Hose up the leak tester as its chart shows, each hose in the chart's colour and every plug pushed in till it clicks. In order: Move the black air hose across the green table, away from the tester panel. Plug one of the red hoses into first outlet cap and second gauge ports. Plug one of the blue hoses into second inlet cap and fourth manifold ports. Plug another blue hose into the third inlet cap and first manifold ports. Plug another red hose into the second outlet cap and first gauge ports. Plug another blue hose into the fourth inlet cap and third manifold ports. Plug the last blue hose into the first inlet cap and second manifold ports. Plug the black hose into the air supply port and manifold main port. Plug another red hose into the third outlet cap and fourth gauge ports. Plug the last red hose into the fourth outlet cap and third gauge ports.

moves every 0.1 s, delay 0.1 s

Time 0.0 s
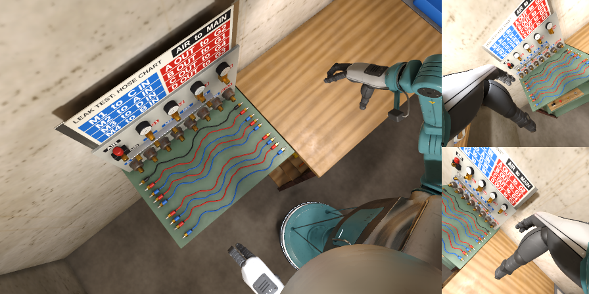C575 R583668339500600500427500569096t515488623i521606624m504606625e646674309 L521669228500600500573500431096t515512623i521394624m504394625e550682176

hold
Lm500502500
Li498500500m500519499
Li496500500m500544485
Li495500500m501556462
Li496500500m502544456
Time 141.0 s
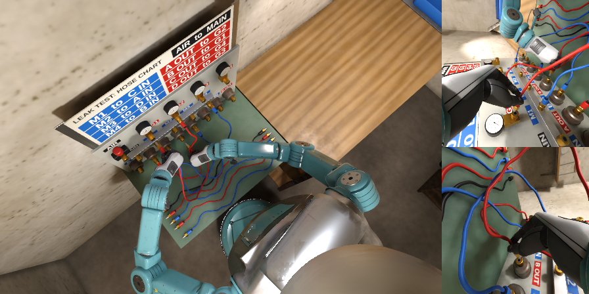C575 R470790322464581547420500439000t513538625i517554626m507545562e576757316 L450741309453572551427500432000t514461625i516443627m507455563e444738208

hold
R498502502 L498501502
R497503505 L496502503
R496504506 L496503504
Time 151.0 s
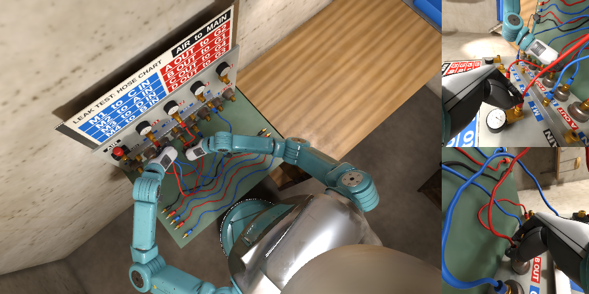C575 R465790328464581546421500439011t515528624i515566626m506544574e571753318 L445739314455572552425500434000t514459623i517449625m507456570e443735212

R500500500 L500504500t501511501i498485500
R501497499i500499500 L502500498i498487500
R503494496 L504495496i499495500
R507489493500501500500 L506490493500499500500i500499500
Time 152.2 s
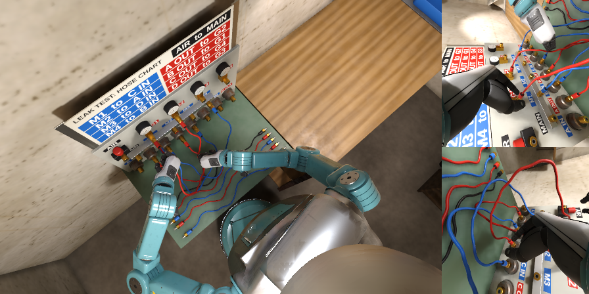C575 R486776319481580557406501467010t515528624i515564625m506544574e582761312 L447733300441572536448501414005t515467624i516439625m507456574e442735207

R543498500502519499500t501515496i502487496m500500498 L487523466500481501500t502483494i503516494m500500497
R544501503502519499500t500501500i500500501m501500500 L487527466500481501500t500503501i500498501m500501500
R545504506503520499500t501511497i501490497m500500498 L489530466501481500500t499508502
R545507509503520499500t500493502i499506502m500500501 L492533467501481500500m500500502
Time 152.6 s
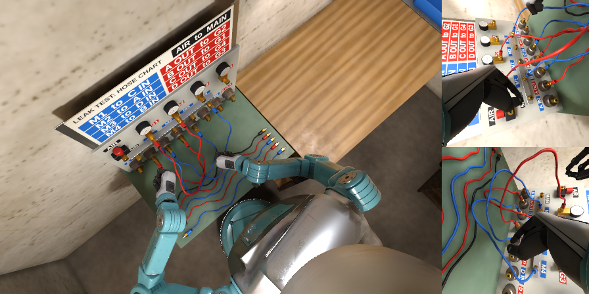C575 R506775320497578563400502494000t516536622i516558624m507544573e593766306 L441743285433571519474502403000t516461622i517445623m506456573e444740195

R544510510503519499500t500495502i499504501 L493535467500482501500
R542514513503519499500 L495538468500482501500
R541517515503519499500 L497540469500481500500
R538520516502519499500 L501541471500481500500
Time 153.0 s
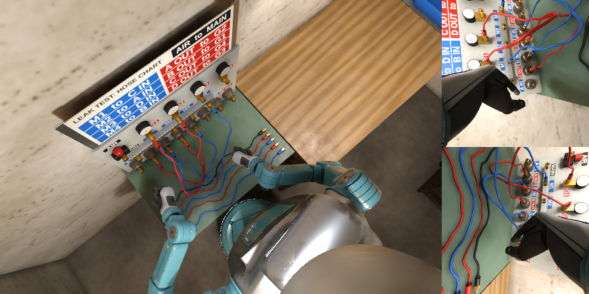C575 R525779325516575564403502522006t515531624i515562625m506544574e605768300 L439759270430571501501503400007t515469624i516438626m507456574e451746182

R535520516502519500500 L505541475501481501500
R532521516503519500500 L511540479501481501500
R529522515503519499500 L516539483500481501500
R526523514502519499500 L520538487500482501500
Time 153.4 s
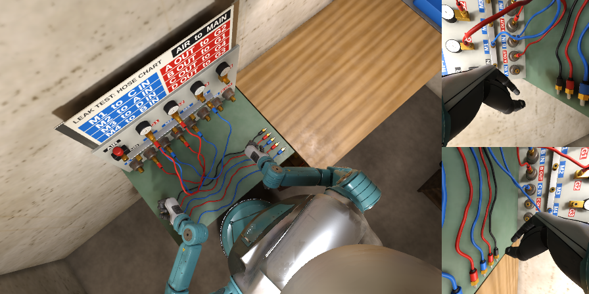C575 R540788332533573560413500548007t515531625i515562625m506544574e615767295 L442776259432571482529504404007t515469624i516438626m507456574e462754175

R523522514502518500500 L522537491500483501500
R518521511502516500500 L522535494500485500500
R514519509502514500500 L520532496501487500500
R508514506502510500500 L517527499501491501500
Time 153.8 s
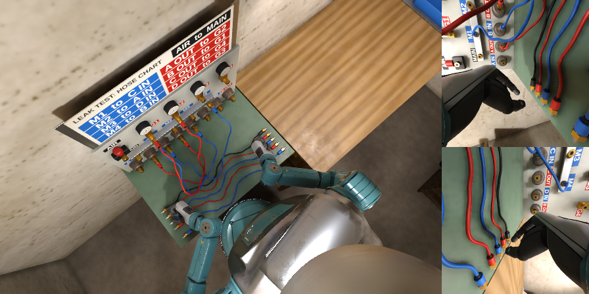C575 R550797337548571551428499569007t515531625i515562625m506544574e617768290 L452792255437571467551505414007t515469624i516438626m507456574e476764179

R504509503501506500500 L513521501500493500500
R501505501500503500500 L509515501500496500500
L506510501500498500500
L503505500500499500500
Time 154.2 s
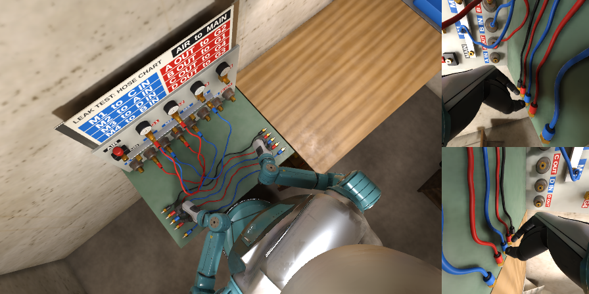C575 R552801339552571548434498575007t515531625i515562625m506544574e615769288 L457800255440570462558505419007t515469624i516438626m507456574e484767182

hold
hold
hold
R500502499 L498502503
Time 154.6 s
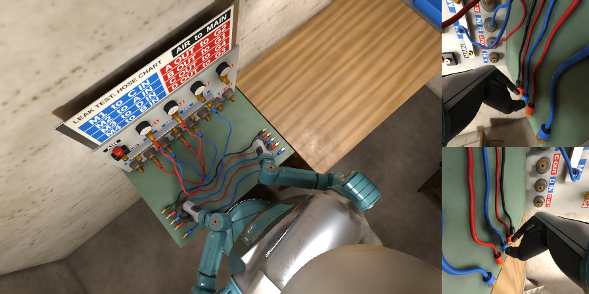C575 R551801338552571548434498575007t515531625i515562625m506544574e615769289 L457801255440570461559505419007t515469624i516438626m507456574e485768183

R500505499500501500500 L496505505
R500510499 L497510504
R500513500t500504500i500499501 L499513502t500497500i500503500
R500511500t500507500i501496501 L500511500t500494500i500505500
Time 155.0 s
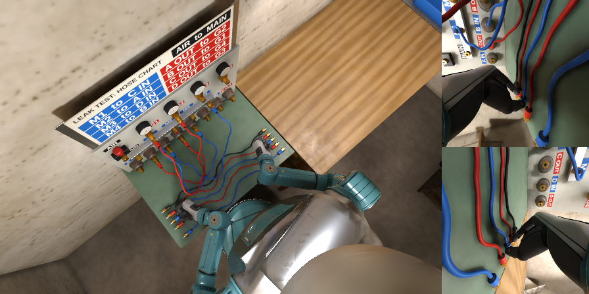C575 R551804338552571547434498576007t515531625i515562625m506544574e614769288 L456804256440570461559505419007t515469624i516438626m507456574e485768184

R500507500e500500503 L500506500i500506500e497499500
Rt500506500i501493500 Lt501495500i501506500
Rt501506499i501492499 L499502500t502495500i501506500
Rt501502499 Lt502499500
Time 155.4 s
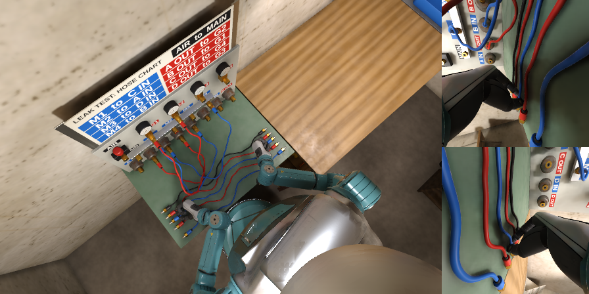C575 R551806338552571548434498575000t515537625i516559627m506544574e614769288 L456806256440570461559506419000t513465625i516443626m507456574e485768184

Rt501509497i502489496m500500499 Lt503490497i502511496m500500499
Rt502518493i504480492m500500497 Lt503480493i503520492m500500497
Rt503525490i505474488 Lt504474490i505525488
Rm500500497 Li505525489m500500497
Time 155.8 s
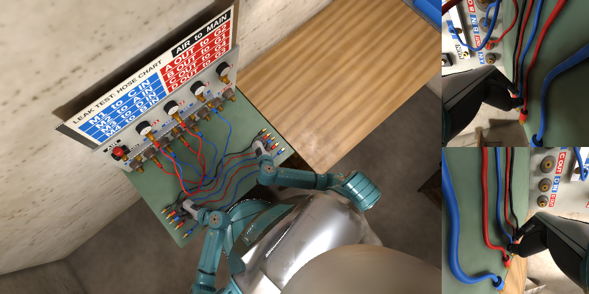C575 R551805339552571548434497575000t515539624i517557626m506544572e614769288 L456806257440570461559506419000t514463624i516445626m507456573e485768184

R500503498499500499500m500500497 L500501499m500500497
R501498499i504475489m500500497 L500497499m500500497
R501492500m500500497 L500492499m500500497
R501483500t503520493i504478491m500500497 L500483499t503479492i504521491m500500497
